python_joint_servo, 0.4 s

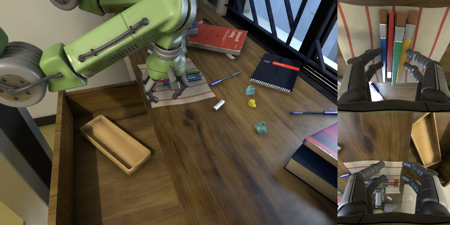R joints 4 -24 43 95 134 151 -57, 399 -153 872, 1 26 -97, -100 4 0, 38, tips 18 -27 147, 18 27 147, -18 27 147, -18 -27 147. L joints -27 -6 58 44 39 -118 -25, 477 -7 823, 1 0 -100, 4 100 0, 51, tips 18 34 147, 18 -32 147, -18 -33 147, -18 33 147. Torso joints 735. Base. Camera 265 -617 1256, 22 69 -69, 95 -30 0
right.servo_j([0.063, -0.413, 0.755, 1.659, 2.335, 2.635, -1.000])
right.gripper.move(0.038)
right.move_thumb(0.018, -0.027, 0.147)
right.move_index(0.018, 0.027, 0.147)
right.move_middle(-0.018, 0.027, 0.147)
right.move_ring(-0.018, -0.027, 0.147)
left.servo_j([-0.479, -0.104, 1.009, 0.772, 0.689, -2.056, -0.436])
left.gripper.move(0.051)
left.move_thumb(0.018, 0.034, 0.147)
left.move_index(0.018, -0.032, 0.147)
left.move_middle(-0.018, -0.033, 0.147)
left.move_ring(-0.018, 0.033, 0.147)
torso.move(0.735)
base.move(0.000, 0.000, 0.000)

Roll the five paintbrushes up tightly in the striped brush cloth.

right.servo_j([0.063, -0.414, 0.756, 1.660, 2.335, 2.636, -1.000])
right.move_thumb(0.018, -0.026, 0.147)
right.move_index(0.018, 0.028, 0.147)
right.move_ring(-0.018, -0.026, 0.147)
left.servo_j([-0.478, -0.100, 1.013, 0.767, 0.693, -2.064, -0.433])
left.gripper.move(0.059)
left.move_thumb(0.018, 0.037, 0.147)
left.move_index(0.018, -0.038, 0.147)
left.move_middle(-0.018, -0.038, 0.147)
left.move_ring(-0.018, 0.037, 0.147)
